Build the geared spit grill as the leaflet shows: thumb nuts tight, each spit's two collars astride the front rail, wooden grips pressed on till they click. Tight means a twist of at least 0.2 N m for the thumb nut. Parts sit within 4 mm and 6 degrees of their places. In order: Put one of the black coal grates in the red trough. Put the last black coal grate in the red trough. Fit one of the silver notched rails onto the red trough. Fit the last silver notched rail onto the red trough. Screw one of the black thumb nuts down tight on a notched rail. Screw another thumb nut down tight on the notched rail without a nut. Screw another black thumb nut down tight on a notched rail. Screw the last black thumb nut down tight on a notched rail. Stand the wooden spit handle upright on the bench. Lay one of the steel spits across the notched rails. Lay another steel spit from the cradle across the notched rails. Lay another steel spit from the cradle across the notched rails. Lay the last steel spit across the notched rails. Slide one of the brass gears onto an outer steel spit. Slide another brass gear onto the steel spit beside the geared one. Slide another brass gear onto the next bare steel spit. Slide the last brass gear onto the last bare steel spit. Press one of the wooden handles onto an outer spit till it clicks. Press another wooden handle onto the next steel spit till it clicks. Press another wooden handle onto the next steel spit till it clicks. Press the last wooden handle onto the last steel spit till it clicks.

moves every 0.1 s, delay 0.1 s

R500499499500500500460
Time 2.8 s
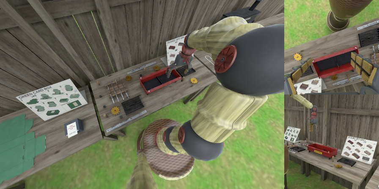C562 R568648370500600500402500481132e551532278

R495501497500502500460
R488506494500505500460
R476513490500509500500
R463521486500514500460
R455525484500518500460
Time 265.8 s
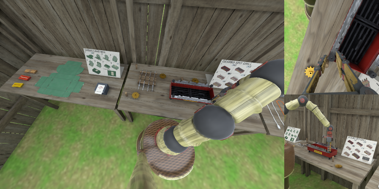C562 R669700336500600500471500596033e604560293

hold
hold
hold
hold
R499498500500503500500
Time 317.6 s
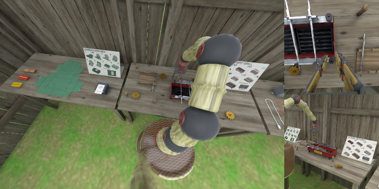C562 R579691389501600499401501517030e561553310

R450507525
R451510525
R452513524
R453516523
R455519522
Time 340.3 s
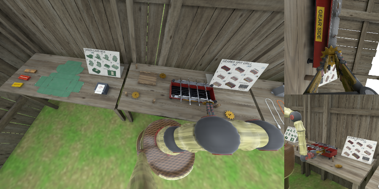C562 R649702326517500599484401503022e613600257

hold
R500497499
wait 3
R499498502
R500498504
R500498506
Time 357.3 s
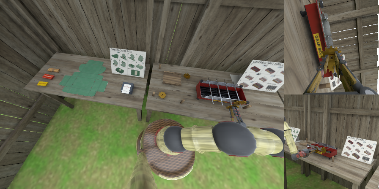C562 R699701318518501598514401499022e633610251

R501498516
R502498515
R502498515
R502497515
R500497510
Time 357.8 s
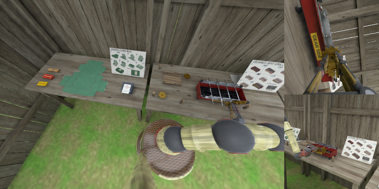C562 R701702326518501598514401499022e634611256

hold
hold
hold
R499498499
R499498500500500499500
R499498501499500493500
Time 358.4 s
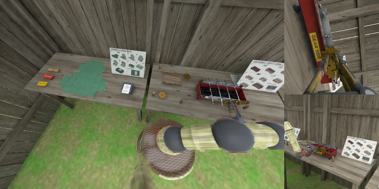C562 R701702327518501598514401499022e634611257

R499497502498500487500
R499498503498500484500
R500498504498500484500
R500498505499500489500
R500497506
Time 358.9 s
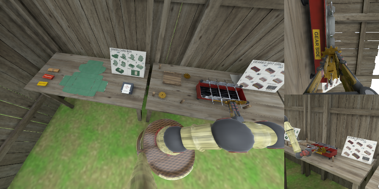C562 R701702329518501598493400502022e633612258

R500498505
R499498505
hold
hold
hold
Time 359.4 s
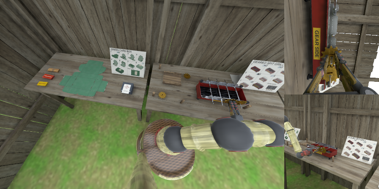C562 R701702331518500598489401502022e633612260

R499497500
R500498500500499500514
hold
hold
hold
hold
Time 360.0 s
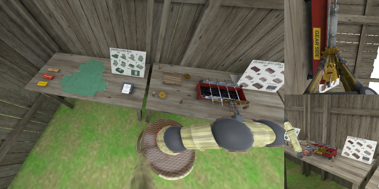C562 R702702331518501598490401503024e634612260

hold
hold
hold
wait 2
R498498495
R496498487
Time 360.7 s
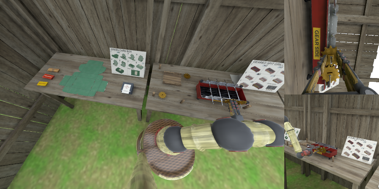C562 R702702331518500598489401502036e634612260

R494498473
R492497463499500500508
R489493467498500502500
R486486482496500505500
R482476506492501509500
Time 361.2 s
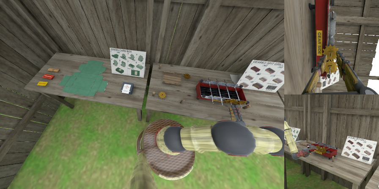C562 R698700318518503598491400504036e632609252

R478467526489501513500
R475461537487501515500
R475461538486502516500
R476460537486503516500
R476460536486503516500
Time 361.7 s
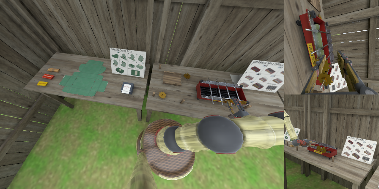C562 R688683331518527595516404524044e618581259

R476460536486504516500
R476461536486505515500
R475463538486506515500
R474467540486507515500
R473475543486507514500
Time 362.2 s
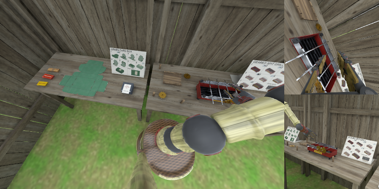C562 R676665351516554582544421544044e596555269

R473485546486508514500
R474498548486509513500
R475509548486510513500
R476520546487510512500
R478527544487511512500
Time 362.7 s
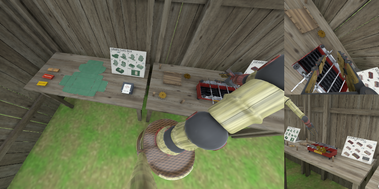C562 R663663375512577563567447552044e587545282

R479532541486512511500
R480533540486512510500
R480534540486512509500
R480534540485513508500
R481533540485513507500
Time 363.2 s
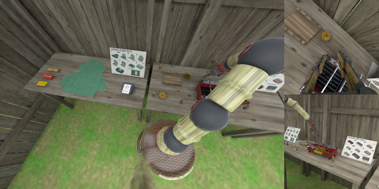C562 R652681396507592539584474547044e592552304

R481534539485514507500
R481534539486514506500
R481534539486514505500
R483530536487512504500
R485526530488511503500
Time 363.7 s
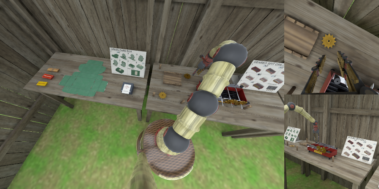C563 R643699417502599511595495529044e594573329

R489517521492508502500
R492509512496505501500
R497502504
R498499500
hold
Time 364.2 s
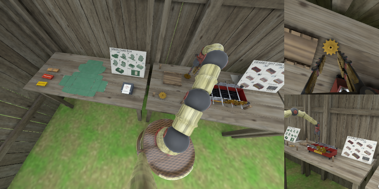C563 R639707425500600500598500520044e594590341

R499498499500500500500
hold
hold
hold
hold
hold
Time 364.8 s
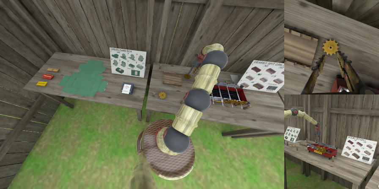C563 R639707425500600500598500520044e594591342

R499497497
hold
hold
hold
R500498499500492500500
R501498500500484500500
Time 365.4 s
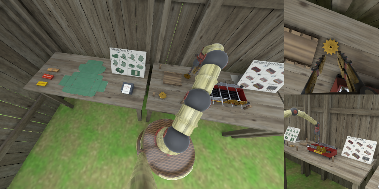C563 R639706425500600500598500520044e594590341

R503498502500476500500
R504498502500471500500
R505498502500468500500
R504498502501468500500
R504498502501468500500
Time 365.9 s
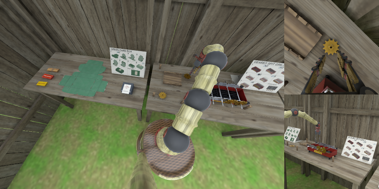C563 R641706426500600499581501559044e595592342

R504497502500468500500
R504498502500471500500
R503498502500476500500
R502498501500483500500
R501497500501489499500
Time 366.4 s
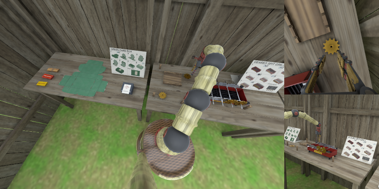C563 R643707428499600499541501591044e596595343

R500498499501495499500
R499498498500498500500
R499498498
hold
R498499499
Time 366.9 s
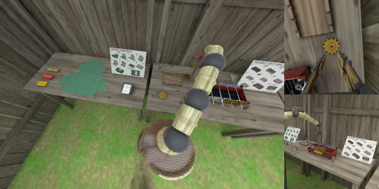C563 R644707428500600499531501595044e596596343

R490508501
R482518503
R480527504
R485529503
R492526500
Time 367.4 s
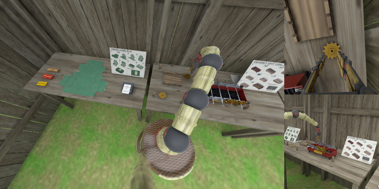C563 R638713430500600499531501595044e594599345

R497519499501500500500
R499510499
R499506498
hold
hold
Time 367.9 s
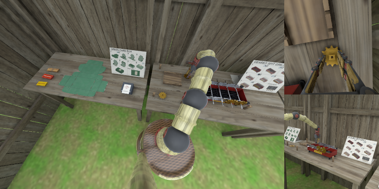C563 R637723430500600500531500595044e594604347

R499498499500500500490
R499498498500500500490
R499498498500500500460
R499498498500500500460
R499498499500500500460
R499499499500500500460
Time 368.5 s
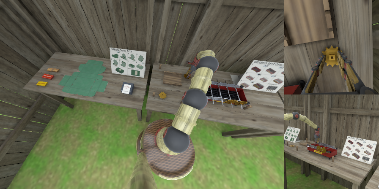C563 R637724430500600500531500595041e594604347

hold
R499498498
hold
hold
hold
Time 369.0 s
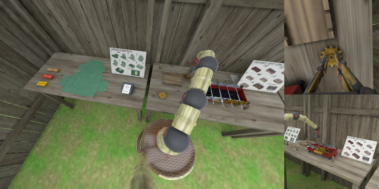C563 R637724430500600500531500595022e594604347

hold
R499492499
R499485498501500500500
R500475495503499499500
R502468488505499499500
R505459479509498498500
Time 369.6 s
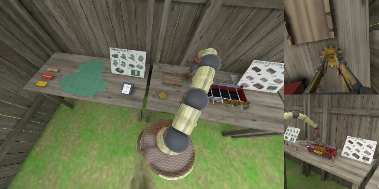C563 R636718428500600502530498595022e594599345

R508455471512497497500
R509452466514496497500
R509452464514496497500
R509453464514496497500
R510455463514496496500
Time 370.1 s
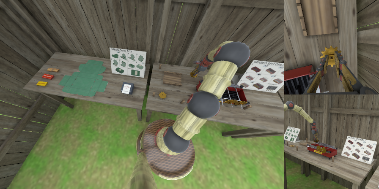C563 R641696414505596526524474593022e592570327

R512458460514496496500
R514462456514497496500
R516468453514497496500
R517473450514496496500
R518479449514496495500
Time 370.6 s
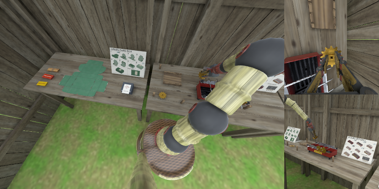C562 R649678393510586550516449584022e588551302

R519485448514496495500
R521491447514497495500e503503464
R522495447514497494500
R522497447514497494500
R522497447514497494500
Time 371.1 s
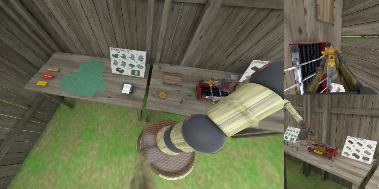C562 R659672367513569571506428569022e587550281

R522497446514498494500
R522498446515498494500
R522500447515498494500
R523502447514498493500
R523507448514499493500
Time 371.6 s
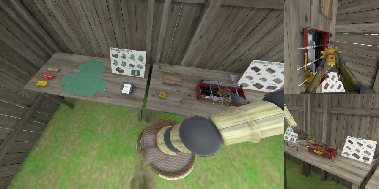C562 R671672340515546587495412548022e595558267

R523512450515499494500
R523520453515499494500
R523527457514500493500
R522534463514500493500
R520539469515500494500
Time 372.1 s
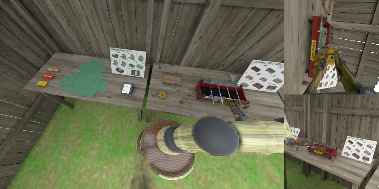C562 R683682317517521596483404524022e613577253

R518538480514500494500
R516533491511501495500
R511518503507501496500
R504506511
R500498511
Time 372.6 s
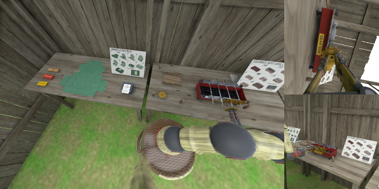C562 R691698310518500598475403504022e628606246

R499497506500500500500
hold
hold
R499499500
hold
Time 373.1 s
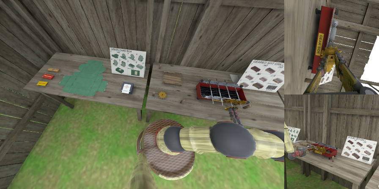C562 R692698312518500598475403505022e629606248

R498498501
R498498502
hold
R499499501
hold
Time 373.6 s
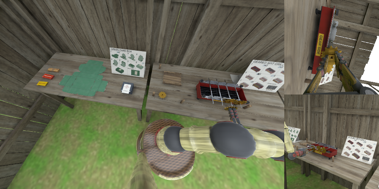C562 R691699313518500598475403505022e630606248

hold
R490499503501500502500
R480501505501501504500
R473503506501501505500
R473503506501500506500
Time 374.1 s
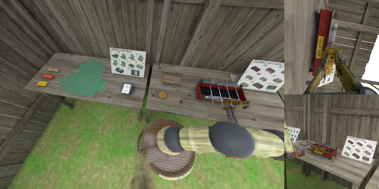C562 R687700314519500598478402504022e628605249

R478503506501499505500
R484502505501499504500
R492500506
R498499509
R501498513
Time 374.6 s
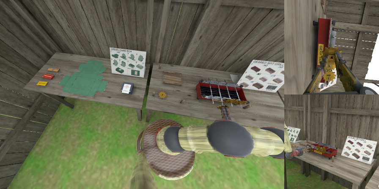C562 R679701317518500598485401503022e627604250

R502498515
R502497516
R502498515
R502498515
R502498515
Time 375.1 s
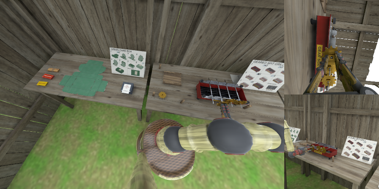C562 R680701325518501598485401503022e627604255

R502498515
R501498515
R500498509
hold
hold
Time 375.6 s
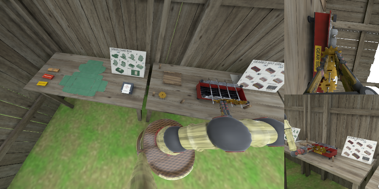C562 R681701331518500598485401503022e628605260

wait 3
R499497499
hold
hold
R500498499
hold
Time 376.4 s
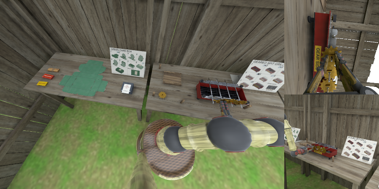C562 R681701331518501598485401503022e628605260

hold
R499498502
R499497504501501501500
R500498505
R500498504500500501500
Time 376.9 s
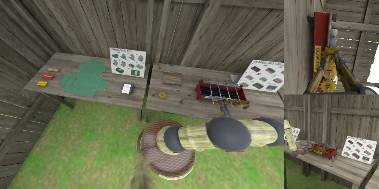C562 R682701332518500598486401503022e628605260

R500498504
R500497504
R499498504
R500498504
hold
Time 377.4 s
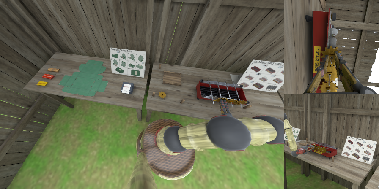C562 R682701334518501598487401503022e628605262

hold
R499497500
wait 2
R499498500
hold
R500498500
R500498500500500500514
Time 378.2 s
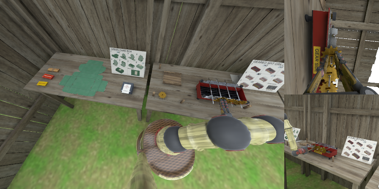C562 R682701335518501598487401503022e628605262

hold
hold
hold
hold
hold
R499499500
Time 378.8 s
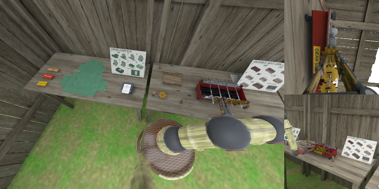C562 R682701335518501598487401503032e628605262

hold
hold
hold
R498499495
R496499487
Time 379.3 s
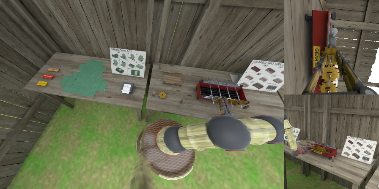C562 R682701335518501598487401503036e628605262

R494498473
R492498463500500500508
R487497464496500501500
R482495473491500501500
R477493489486499501500
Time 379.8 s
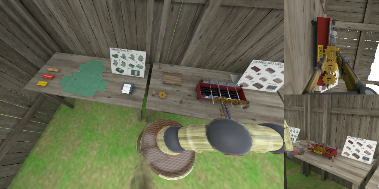C562 R678701321519504598487401507038e626602254

R474492502482499502500
R472492509480499502500
R471492510479499502500
R471492508480499502500
R473491508480499502500
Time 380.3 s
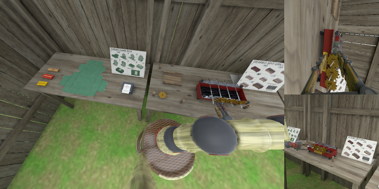C562 R666698322518536592490408538044e612580256

R473492508480498503500
R473491508480498503500
R472492508480498503500
R472491507480498503500
R472491507480498503500
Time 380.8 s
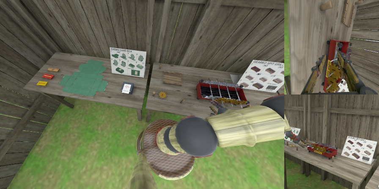C562 R652695326514566574493427568044e593560263

R472491507480498503500
R472492507480498503500
R472493507480498503500
R472494508481498503500
R473495509481498504500
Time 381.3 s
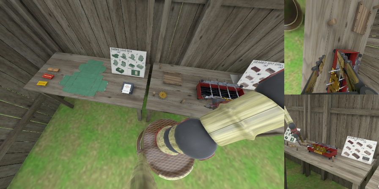C562 R638691329509588546493455589044e580545271

R473496509481498504500
R474497509482498504500
R473498509482498504500
R472498508481498504500
R468499511484498503500
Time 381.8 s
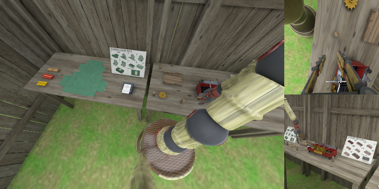C562 R624690334503599515492485599044e577536282

R463500516488498502500
R456504521494498502500
R452507524498497501500
R450511526500496501500e487504523
R451513528501496501500e488506526
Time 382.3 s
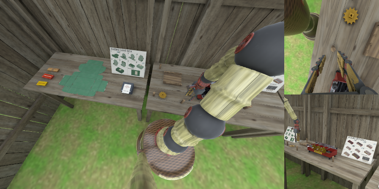C562 R604692344501600499487501599044e572537292

R453515529501497501500e488509528
R453515529501497501500e486511528
R453515529501497501500e484512529
R453515529501497501500e483513529
R456514526501497501500e483514527
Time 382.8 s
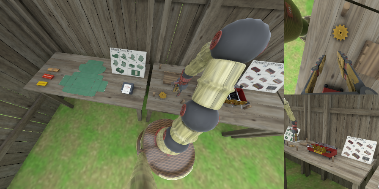C562 R580701360501600499481501598044e564542306

R462512523501497501500e484513524
R472508517e489510518
R482505510501499502500e493507513
R491502505
R498500501501500501500
